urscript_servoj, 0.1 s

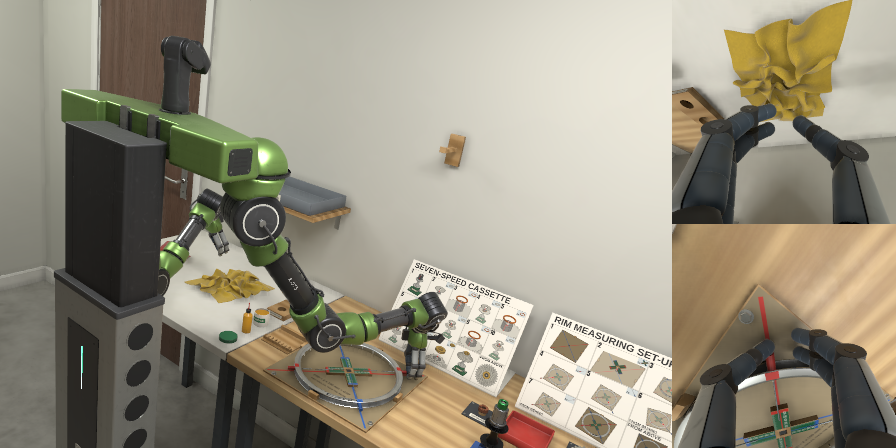R joints 28 30 70 29 -91 109, 601 -458 22, -13 -12 -98, -68 -71 18, 19, tips 0 -19 146, 12 17 147, -12 17 146. L joints 12 6 123 -24 -90 -121, 543 340 153, 36 -11 -93, 31 95 0, 18, tips 0 18 145, 12 -17 147, -12 -17 147. Torso joints 625. Base. Camera -751 -993 914, 79 52 -31, 59 -80 16
servoj([0.4801, 0.5176, 1.2271, 0.4989, -1.5849, 1.9069]) # right
rq_move(217) # right
set_thumb([0.000, -0.019, 0.146]) # right
set_index([0.012, 0.017, 0.147]) # right
set_middle([-0.012, 0.017, 0.146]) # right
servoj([0.2152, 0.1080, 2.1510, -0.4234, -1.5739, -2.1106]) # left
rq_move(218) # left
set_thumb([0.000, 0.018, 0.145]) # left
set_index([0.012, -0.017, 0.147]) # left
set_middle([-0.012, -0.017, 0.147]) # left
set_torso([0.625])
set_base([0.000, 0.000, 0.0000])

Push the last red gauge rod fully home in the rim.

servoj([0.4787, 0.5123, 1.2366, 0.4984, -1.5880, 1.9098]) # right
set_thumb([0.000, -0.018, 0.145]) # right
set_index([0.012, 0.016, 0.146]) # right
set_middle([-0.012, 0.016, 0.146]) # right
set_index([0.012, -0.016, 0.147]) # left
set_middle([-0.012, -0.017, 0.146]) # left
set_base([0.000, 0.000, 0.0001])
